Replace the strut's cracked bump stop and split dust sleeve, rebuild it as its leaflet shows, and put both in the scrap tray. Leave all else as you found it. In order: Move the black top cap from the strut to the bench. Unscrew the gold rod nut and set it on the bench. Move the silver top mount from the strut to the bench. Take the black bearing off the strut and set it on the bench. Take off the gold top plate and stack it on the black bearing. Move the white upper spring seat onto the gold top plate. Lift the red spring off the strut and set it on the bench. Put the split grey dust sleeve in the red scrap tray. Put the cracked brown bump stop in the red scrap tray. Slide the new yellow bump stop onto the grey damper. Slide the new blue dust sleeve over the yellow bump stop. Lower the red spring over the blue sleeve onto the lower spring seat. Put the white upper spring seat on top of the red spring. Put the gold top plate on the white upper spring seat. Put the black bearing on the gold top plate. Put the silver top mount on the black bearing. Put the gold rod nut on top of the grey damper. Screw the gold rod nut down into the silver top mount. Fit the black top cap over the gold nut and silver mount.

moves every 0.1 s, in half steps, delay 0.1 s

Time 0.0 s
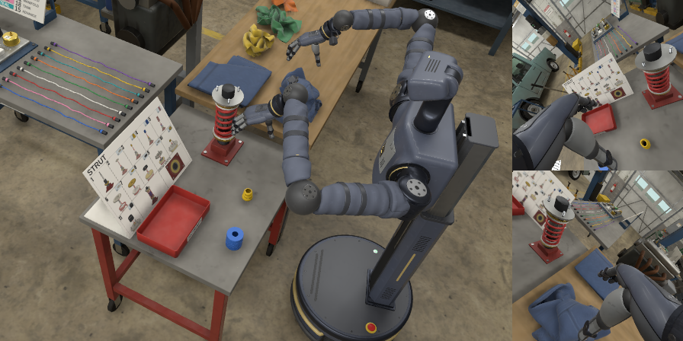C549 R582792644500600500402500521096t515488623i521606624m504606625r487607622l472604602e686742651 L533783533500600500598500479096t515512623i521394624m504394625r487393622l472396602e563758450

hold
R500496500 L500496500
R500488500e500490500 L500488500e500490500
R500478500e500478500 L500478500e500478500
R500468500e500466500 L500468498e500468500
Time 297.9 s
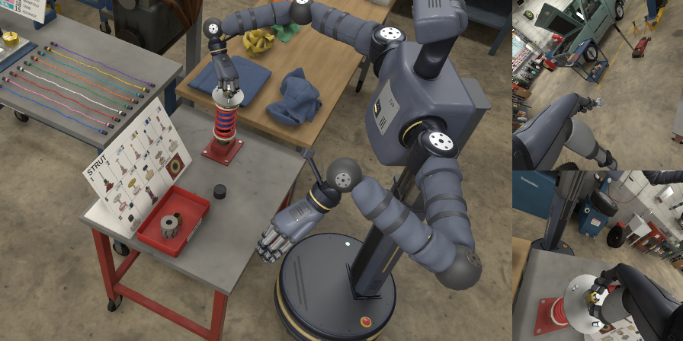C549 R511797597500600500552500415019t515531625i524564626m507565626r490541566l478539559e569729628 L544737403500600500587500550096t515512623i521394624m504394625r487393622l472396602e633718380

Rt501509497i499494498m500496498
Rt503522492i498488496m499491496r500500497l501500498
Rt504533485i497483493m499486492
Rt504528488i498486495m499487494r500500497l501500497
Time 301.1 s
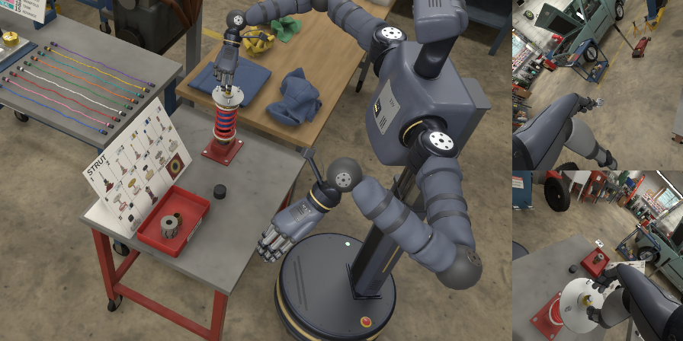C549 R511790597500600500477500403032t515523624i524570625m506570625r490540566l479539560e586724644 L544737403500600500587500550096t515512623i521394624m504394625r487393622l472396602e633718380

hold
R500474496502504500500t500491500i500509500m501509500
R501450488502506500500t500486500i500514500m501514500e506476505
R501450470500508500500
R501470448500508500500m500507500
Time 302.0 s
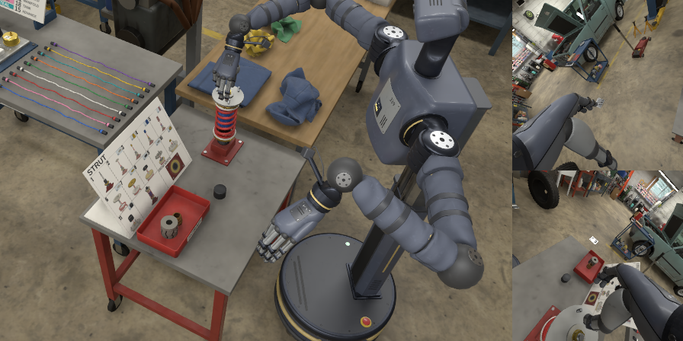C549 R511785578500600501466501406060t515509624i524584625m507584626r490540566l479539560e583721642 L544737403500600500587500550096t515512623i521394624m504394625r487393622l472396602e633717380

R500564414498514500500e457510466
R500566418498514502500e456512461
R499572424500514502500
R499580430500512502500
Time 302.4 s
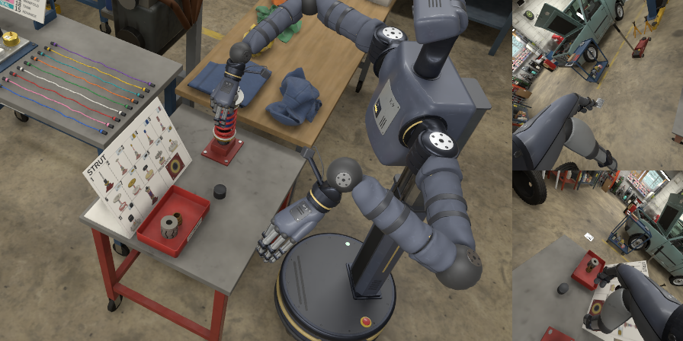C549 R511799560500600500456500410060t515509624i524584625m506584626r490540566l479539560e574723635 L544737403500600500587500550096t515512623i521394624m504394625r487393622l472396602e633718380

R500588438500512500500
R499586448500514500500
R499562466
R500534484500504502500
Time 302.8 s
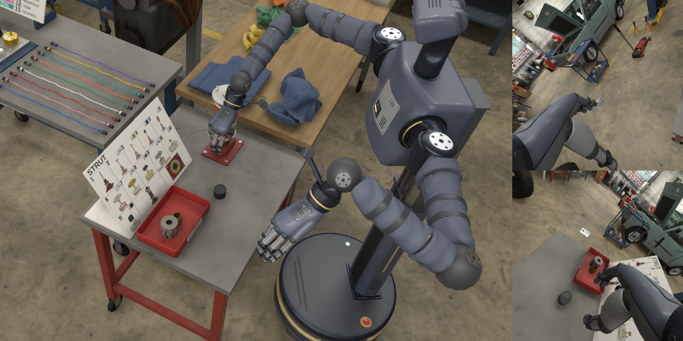C549 R511817547501600500448501414060t515509624i524584625m506584626r490540566l479539560e565729623 L544737403500600500587500550096t515512623i521394624m504394625r487393622l472396602e633718380

R504520484498500502500e504540496
R506520480e527588509
R500522498502504500500e545608514
R495520510502508500500e535578508
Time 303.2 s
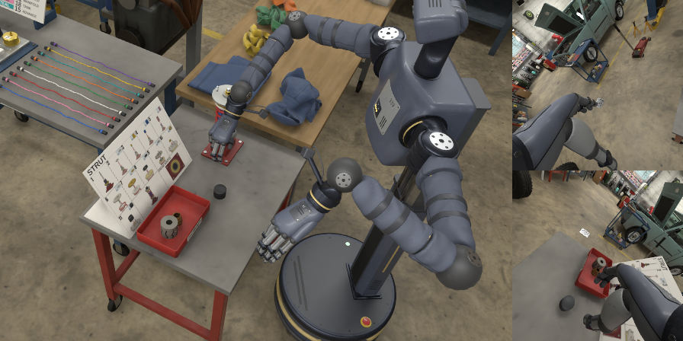C549 R511822543501600499448500415060t515509624i524584625m506584626r490540566l479539560e566739622 L544737403500600500587500550096t515512623i521394624m504394625r487393622l472396602e633718380

R496520502e520546498
R497520492500502502500e511536491
R499520490500502502500e509534489
R501530488500504500500e514542485
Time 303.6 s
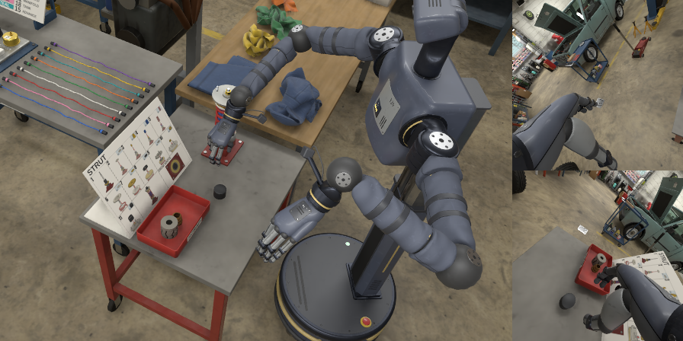C549 R510827543500600500445500417060t515509624i524584625m506584626r490540566l479539560e571753622 L544737403500600500587500550096t515512623i521394624m504394625r487393622l472396602e633718380

R500562484500510500500e521570468
R500592480500512500500e531588453
R502604484500514502500e536590445
R501600488502512502500e540582444
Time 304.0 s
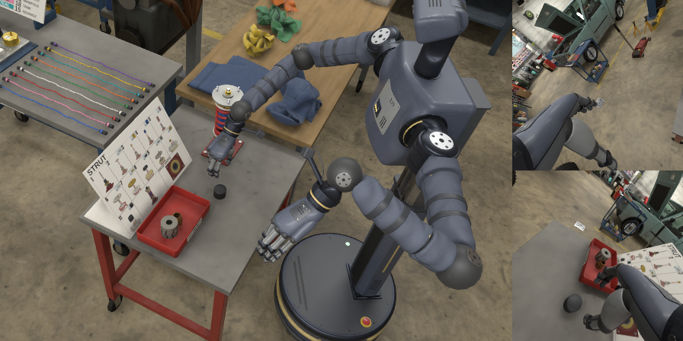C549 R510842539501600500439500421060t515509624i524584625m506584626r490540566l479539560e575766615 L544737403500600500587500550096t515512623i521394624m504394625r487393622l472396602e633718380

R501586492502510502500e535568447
R500562496500508502500e528548459
R500532500e520528476
Re511514489
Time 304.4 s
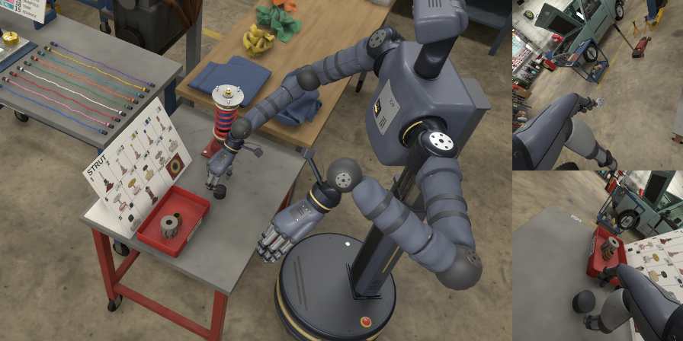C549 R510858538501600500434500425060t515509624i524584625m506584626r490540566l479539560e583781604 L544737403500600500587500550096t515512623i521394624m504394625r487393622l472396602e633718380

hold
hold
R500516500e507510489
R500532502e511518475
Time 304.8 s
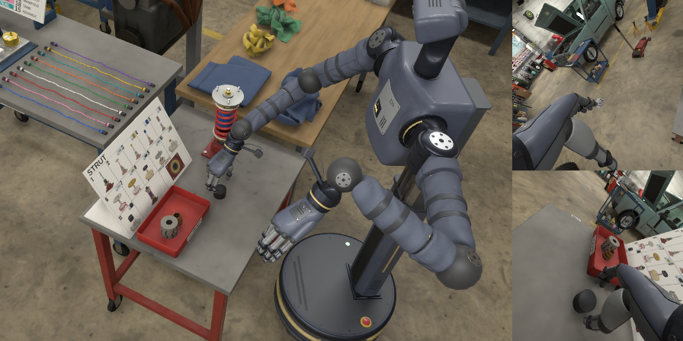C549 R510859538500600500434500425060t515509624i524584625m506584626r490540566l479539560e584783603 L544737403500600500587500550096t515512623i521394624m504394625r487393622l472396602e633718380

R502536500
R500528502
R500524500
R500518500
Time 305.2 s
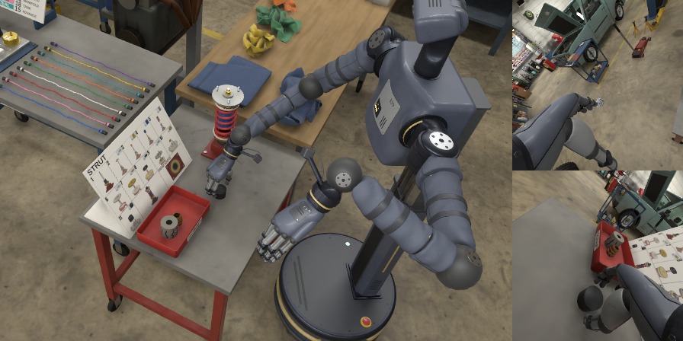C549 R510866538500600500434500425060t515509624i524584625m506584626r490540566l479539560e585785598 L544737403500600500587500550096t515512623i521394624m504394625r487393622l472396602e633718380

R500510500
hold
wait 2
Rt500510501i500491500m500491500
Rt500514501i500488500m500488500
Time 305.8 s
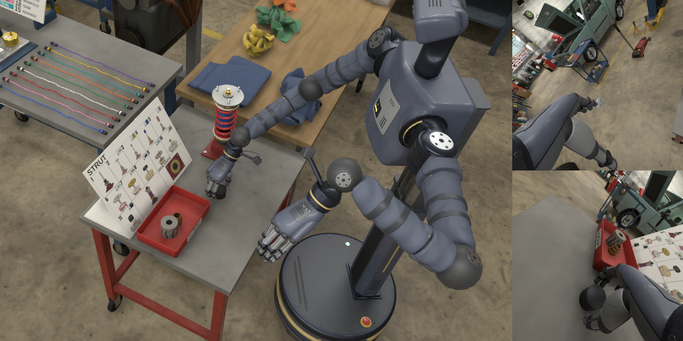C549 R510868538500600500434500425060t515509624i524584625m506584626r490540566l479539560e585786597 L544737403500600500587500550096t515512623i521394624m504394625r487393622l472396602e633718380

Rt500513500i500488500m500488500
Rt500511500i500488500m500487500
Rt501506499i499497500m500497499
Rt502523494i498490498m499491496r500500498l500500498
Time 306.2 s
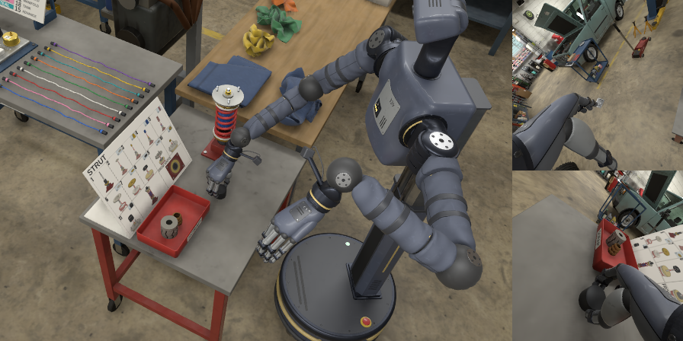C549 R510868538500600500434500425041t514517625i525573626m507572627r490540566l479539560e585786597 L544737403500600500587500550096t515512623i521394624m504394625r487393622l472396602e633718380

Rt504540486i498484495m499485493r500500497
Rt504542484i498480494m499481492l501500497
R500492500t504542484i498476493m499478492r500500497
R500480500r500500497l501501497
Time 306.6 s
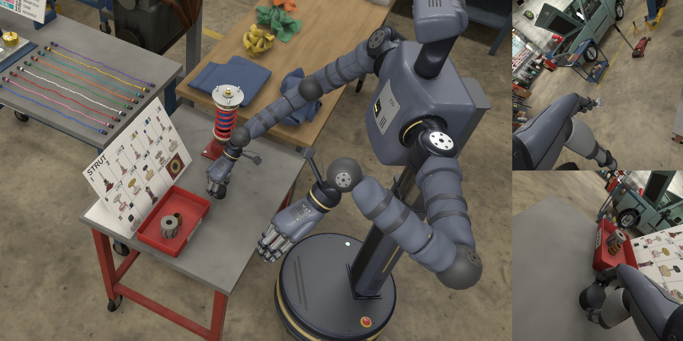C549 R510868538500600500434500425038t515521624i524574626m506573625r491540563l479539557e585786597 L544737403500600500587500550096t515512623i521394624m504394625r487393622l472396602e633718380

R500460500500502500500
R500440500500506500500t505542483r499500497l500500498e516502524
R500420502500512500500i496476493m501479492l500500498e528512517
R502406504500516500500r500501497l500500498e536520506
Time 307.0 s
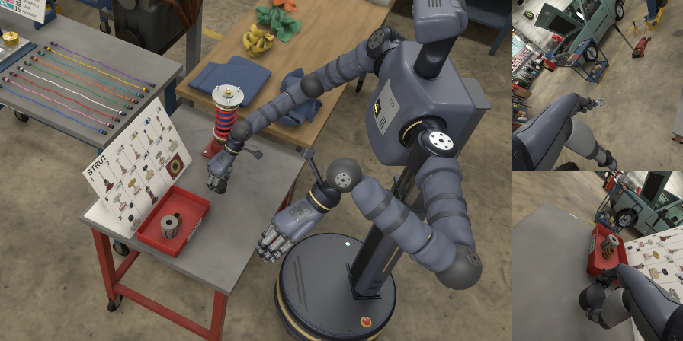C549 R510857538500600500431500427038t515521624i525574626m505572625r490540560l479540554e587786600 L544737403500600500587500550096t515512623i521394624m504394625r487393622l472396602e633718380

R501398510500518500500e537522496
R501396512500518498500r500501498l500501498e532524483
R498396516500518498500e527526467
R498398522502518500500e523526454
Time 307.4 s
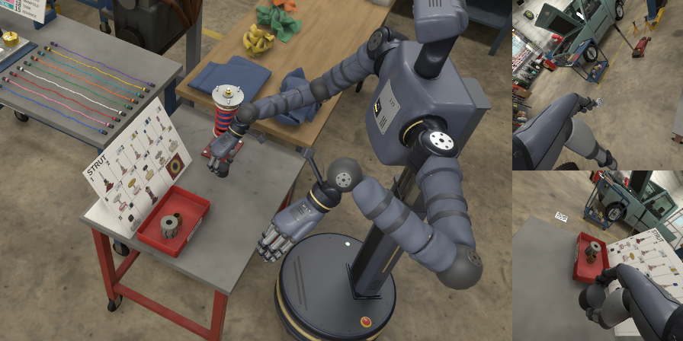C549 R510835541500600500422500437038t515520625i525574626m506573625r490541557l479541552e595790600 L544737403500600500587500550096t515512623i521394624m504394625r487393622l472396602e633718380

R501400528502518500500r500502499l500501499e513520453
R503402534500518498500e502514456
R500404540500518498500e492506459
R499406546500518498500e483498466
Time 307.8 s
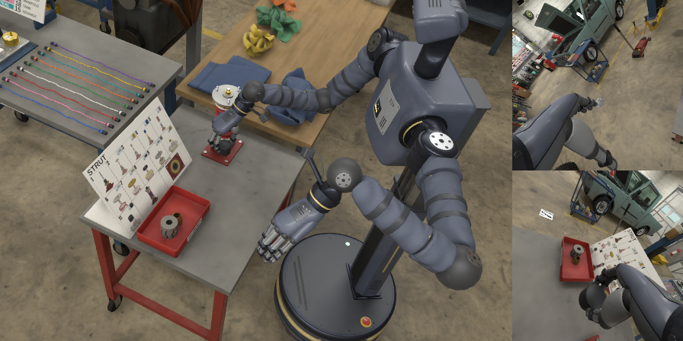C549 R511813548500600500414500449038t515520625i524574626m506573625r490543556l478542551e598795591 L544737403500600500587500550096t515512623i521394624m504394625r487393622l472396602e633718380

R501410554500518500500e478494476
R500416562502518500500e473490485
R499422568502518498500e468486495
R499426574500518498500e465482505
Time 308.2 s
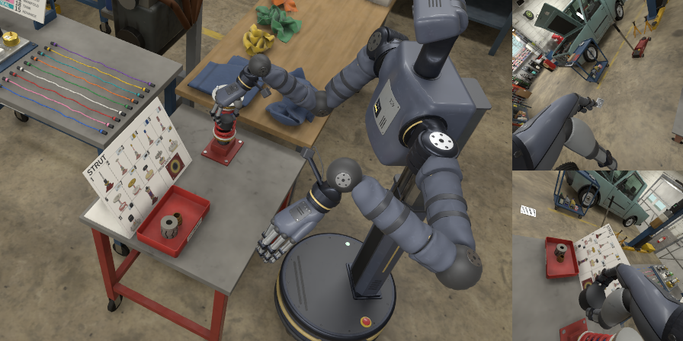C549 R511794561499600500407500463038t515520625i524574626m506573625r490543556l478542551e595794586 L544737403500600500587500550096t515512623i521394624m504394625r487393622l472396602e633718380

R500432578500518500500e468480515
R502438585500518500500e469478525
R501448589500518498500t504539486i497477494m500480493e475478532
R501460591500518498500t503531490i497481495m500484495r499501499
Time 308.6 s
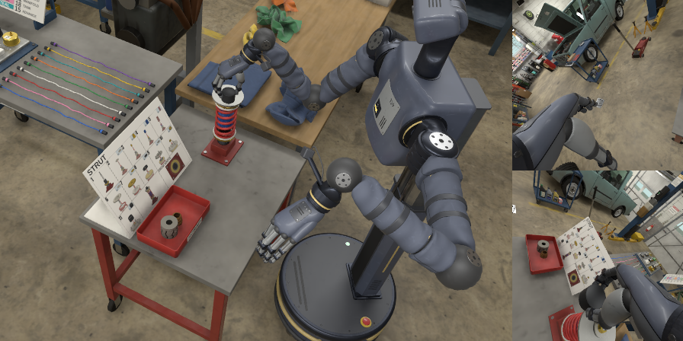C549 R511780579500600500403500476038t515520625i524574626m506573625r490543556l478542551e588790589 L544737403500600500587500550096t515512623i521394624m504394625r487393622l472396602e633718380

R500484582502516500500t503530491m500485495
R500512566502512500500i497482496r499500500
R502536544500510500500t503533489i497481495m500484494
R502546522500510500500t503534489m500483494
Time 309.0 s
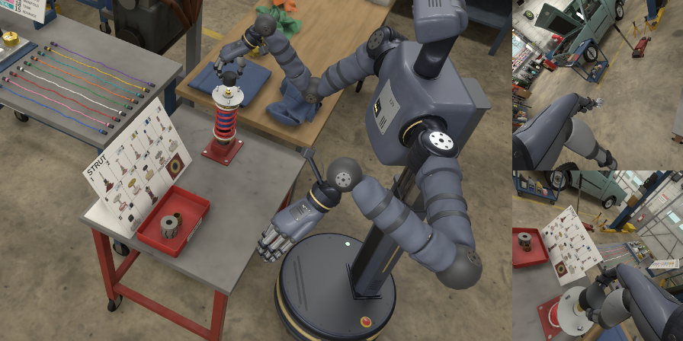C549 R511779595500600500401500487038t515520625i524574626m506573626r490543555l478542551e587788596 L544737403500600500587500550096t515512623i521394624m504394625r487393622l472396602e633718380

R501540506502508500500t503535489i498480495
R500520500t503535488
Rt503536488m499482494
Rt504537487i497479494m499482493
